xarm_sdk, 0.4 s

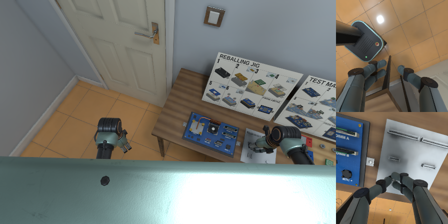R 307 -446 59, 0 0 -100, -7 -100 0, 0, tips 0 -9 145, 12 6 146, -12 8 147. L 307 230 82, -3 3 -100, 77 64 -1, 24, tips 0 21 145, 12 -20 147, -12 -20 146. Base. Camera 114 0 872, 44 1 -90, 3 -100 0
right.set_servo_cartesian([307.1, -445.6, 58.6, 179.9, 0.2, -3.9])
right.set_gripper_position(0)
right.move_thumb(0.0, -9.2, 144.9)
right.move_index(11.5, 6.5, 146.0)
right.move_middle(-11.5, 7.8, 146.6)
left.set_servo_cartesian([306.7, 230.5, 82.0, -179.5, -2.4, 130.1])
left.set_gripper_position(161)
left.move_thumb(0.0, 20.9, 145.2)
left.move_index(11.5, -19.8, 146.6)
left.move_middle(-11.5, -20.3, 146.5)
base.move(0.0, 0.0, 0.0)

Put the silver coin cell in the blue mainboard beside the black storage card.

right.set_servo_cartesian([309.0, -427.5, 70.3, 180.0, 0.2, 8.1])
right.move_thumb(0.0, -1.9, 142.4)
right.move_index(11.5, 1.4, 144.0)
right.move_middle(-11.5, 1.6, 144.1)
left.set_servo_cartesian([306.7, 230.5, 81.9, -179.6, -2.4, 130.1])
left.set_gripper_position(162)
left.move_thumb(0.0, 21.0, 145.2)
left.move_index(11.5, -20.0, 146.8)
left.move_middle(-11.5, -19.9, 146.6)
